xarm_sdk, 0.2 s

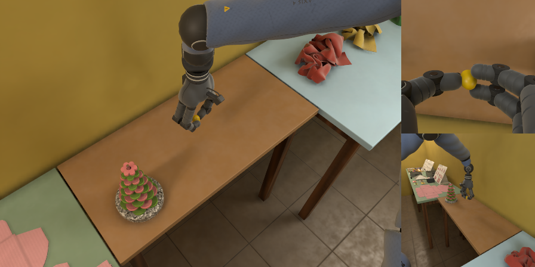R 472 -777 126, 2 3 -100, 57 82 4, 9, tips 0 -19 158, 15 13 160, -15 13 160. Base. Camera 378 -192 893, 8 -57 -82, -99 -13 0
arm.set_servo_cartesian([471.6, -777.3, 126.2, 177.8, -0.1, 145.0])
arm.set_gripper_position(52)
arm.move_thumb(0.0, -18.9, 157.9)
arm.move_index(15.2, 12.7, 160.0)
arm.move_middle(-15.2, 13.0, 160.3)
base.move(0.0, 0.0, 0.0)

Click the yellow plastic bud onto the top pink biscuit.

arm.set_servo_cartesian([495.6, -737.6, 156.0, 177.4, -0.4, 145.1])
arm.set_gripper_position(0)
arm.move_thumb(0.0, -8.9, 152.3)
arm.move_index(15.2, 2.9, 155.1)
arm.move_middle(-15.2, 2.3, 155.0)
